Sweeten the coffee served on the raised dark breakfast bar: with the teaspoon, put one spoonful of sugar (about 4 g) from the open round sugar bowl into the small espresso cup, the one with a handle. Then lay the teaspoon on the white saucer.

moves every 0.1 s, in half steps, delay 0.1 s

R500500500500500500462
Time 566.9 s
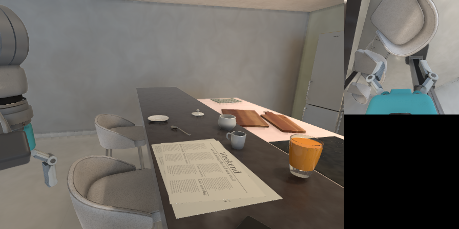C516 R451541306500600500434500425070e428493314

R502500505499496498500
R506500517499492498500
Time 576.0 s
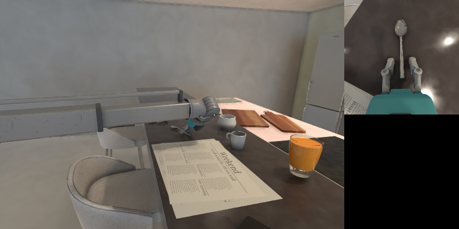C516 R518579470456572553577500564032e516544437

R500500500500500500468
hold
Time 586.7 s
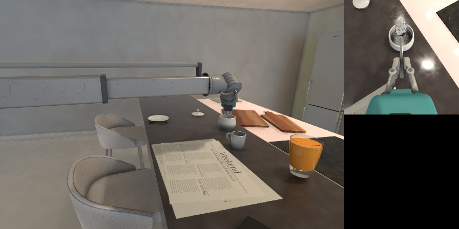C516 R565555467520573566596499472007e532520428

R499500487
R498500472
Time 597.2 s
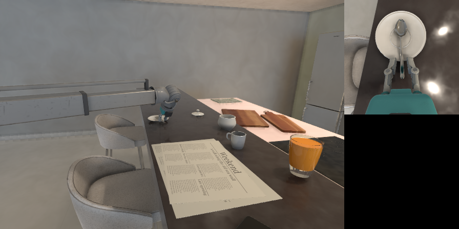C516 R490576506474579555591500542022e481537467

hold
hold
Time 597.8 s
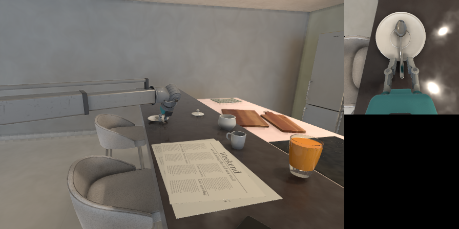C516 R490575506474579556591500542022e481537467

R500446500e502456495
R500442500e502454495
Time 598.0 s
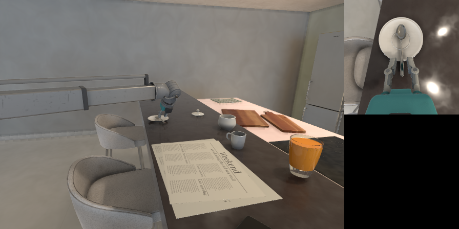C516 R490570506474579556591500542022e481532467

R499444498e500456496
R499446498e501456497
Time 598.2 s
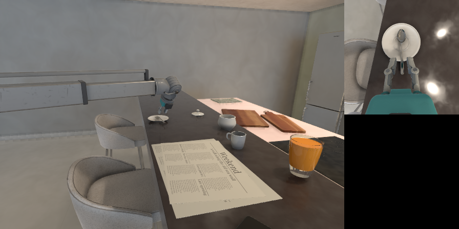C516 R490564506474578557591500542022e481527467

R500452500e498456501
R500466500e498462505
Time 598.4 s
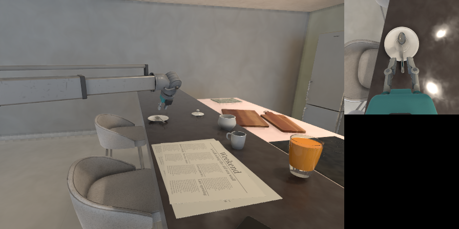C516 R490559506474578557591500542022e481522466

R500484500
hold
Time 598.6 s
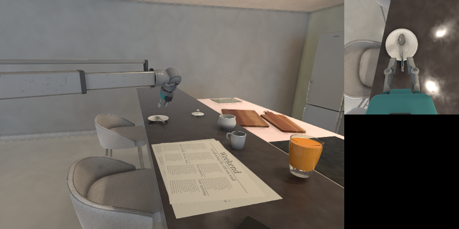C516 R490556506474579556591500542022e481518467

hold
hold
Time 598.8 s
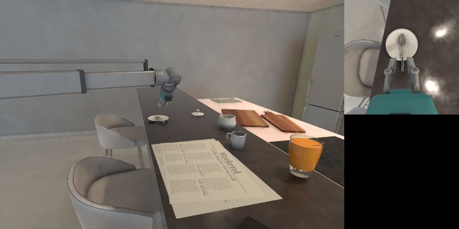C516 R490556506474579556591500542022e481517467

hold
hold
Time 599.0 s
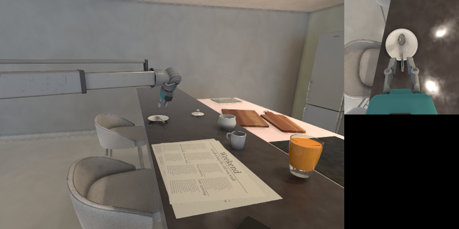C516 R490556506474579556591500542022e481517467

hold
hold
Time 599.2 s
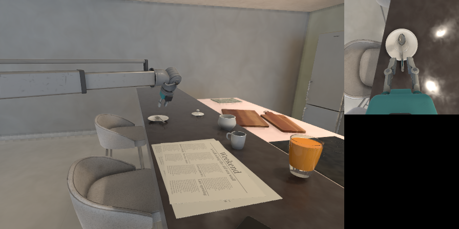C516 R490556506474579556591500542022e481517467

hold
hold
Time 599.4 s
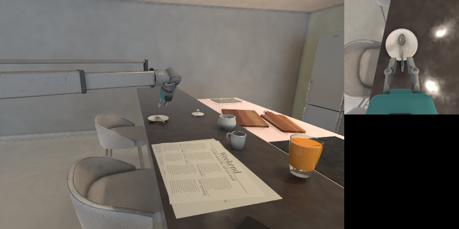C516 R490556506474579556591500542022e481517467

hold
hold
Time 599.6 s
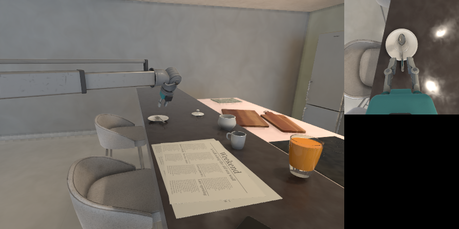C516 R490556506474579556591500542022e481517467

hold
hold
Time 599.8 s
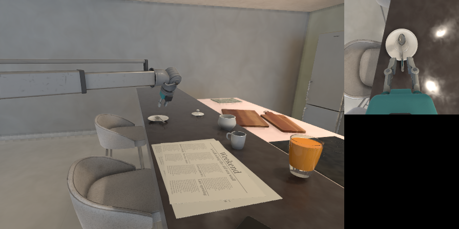C516 R490556506474579556591500542022e481517467

hold
hold
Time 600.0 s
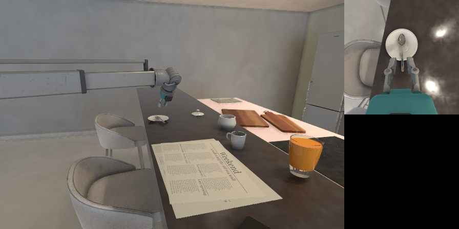C516 R490556506474579556591500542022e481517467

hold
hold
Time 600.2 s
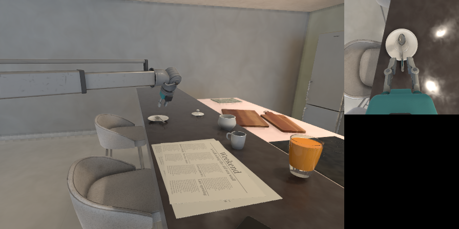C516 R490556506474579556591500542022e481517467

hold
hold
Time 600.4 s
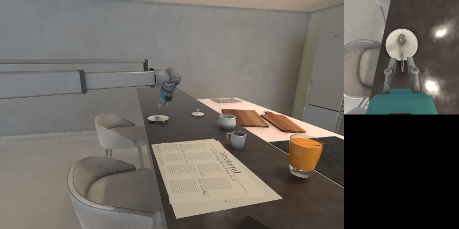C516 R490556506474579556591500542022e481517467

hold
hold
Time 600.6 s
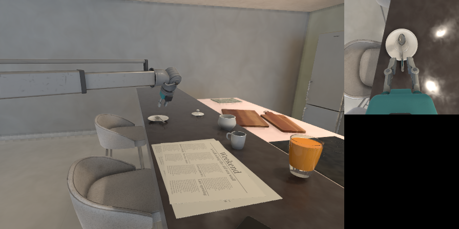C516 R490556506474579556591500542022e481517467

hold
hold
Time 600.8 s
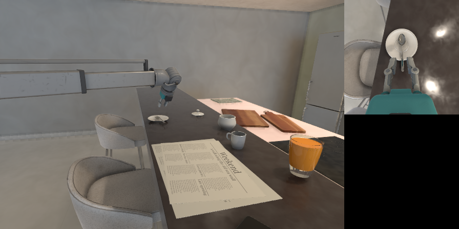C516 R490556506474579556591500542022e481517467

hold
hold
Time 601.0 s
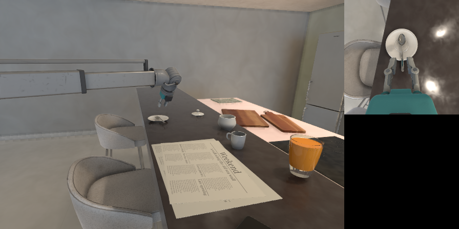C516 R490556506474579556591500542022e481517467

hold
hold
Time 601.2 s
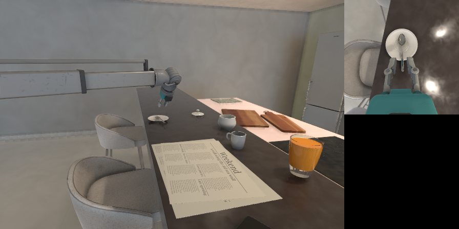C516 R490556506474579556591500542022e481517467

hold
hold
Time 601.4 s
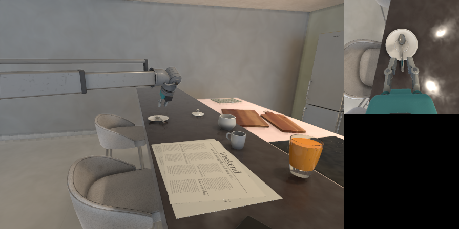C516 R490556506474579556591500542022e481517467

hold
hold
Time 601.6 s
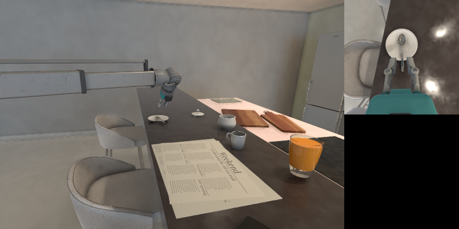C516 R490556506474579556591500542022e481517467

hold
hold
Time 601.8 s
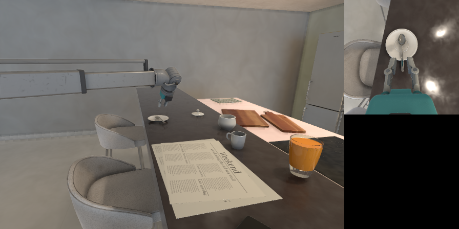C516 R490556506474579556591500542022e481517467

hold
hold
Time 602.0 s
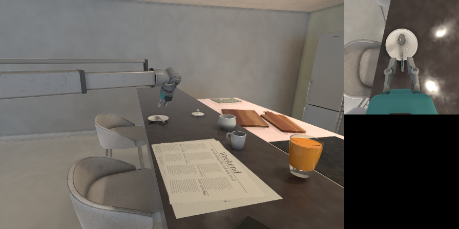C516 R490556506474579556591500542022e481517467

hold
hold
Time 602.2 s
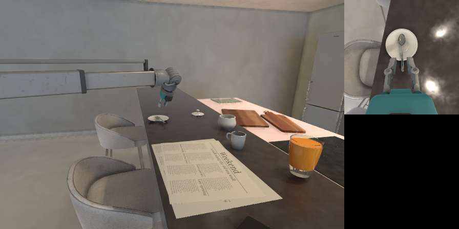C516 R490556506474579556591500542022e481517467

hold
hold
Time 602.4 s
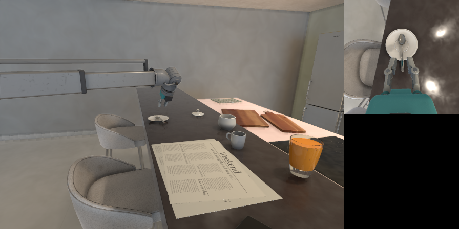C516 R490556506474579556591500542022e481517467

hold
hold
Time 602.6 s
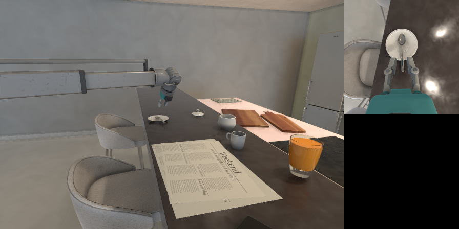C516 R490556506474579556591500542022e481517467

hold
hold
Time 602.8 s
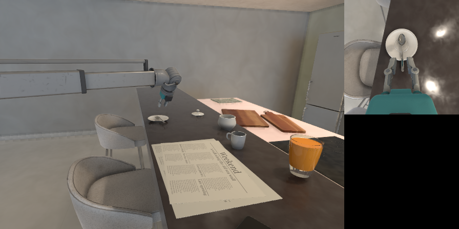C516 R490556506474579556591500542022e481517467

hold
hold
